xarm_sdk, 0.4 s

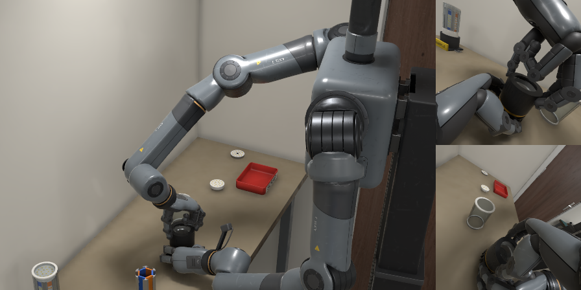R 450 -4 92, -2 1 -100, -62 -78 0, 60, tips 16 9 124, 27 85 125, 6 86 125, -14 43 56. L 447 2 23, 38 -77 -51, -90 -44 0, 61, tips 17 -7 124, 27 -84 124, 6 -84 125, -14 -43 56. Camera 0 1388 1198, 22 -84 -50, -96 -26 3
right.set_servo_cartesian([450.5, -3.6, 92.4, 179.7, 1.1, -38.3])
right.set_gripper_position(534)
right.move_thumb(16.1, 8.9, 123.6)
right.move_index(27.1, 85.2, 124.7)
right.move_middle(5.6, 86.2, 124.8)
right.move_ring(-13.6, 43.1, 56.3)
left.set_servo_cartesian([447.3, 1.7, 23.3, 180.0, -59.5, -64.0])
left.set_gripper_position(536)
left.move_thumb(16.9, -7.1, 123.7)
left.move_index(27.0, -84.1, 124.4)
left.move_middle(5.6, -84.2, 124.7)
left.move_ring(-13.6, -43.0, 56.5)

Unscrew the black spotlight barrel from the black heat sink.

right.set_servo_cartesian([450.5, -3.5, 92.5, 179.1, 1.3, -47.4])
right.set_gripper_position(590)
right.move_thumb(16.1, 6.1, 123.7)
right.move_index(27.1, 87.8, 124.7)
right.move_middle(5.6, 89.8, 124.9)
right.move_ring(-13.4, 42.6, 56.6)
left.set_servo_cartesian([447.2, 1.4, 23.2, 180.0, -59.6, -64.1])
left.set_gripper_position(406)
left.move_thumb(20.1, -47.0, 115.8)
left.move_index(26.0, -64.1, 122.4)
left.move_middle(4.6, -65.2, 120.7)
left.move_ring(-13.5, -43.1, 56.5)
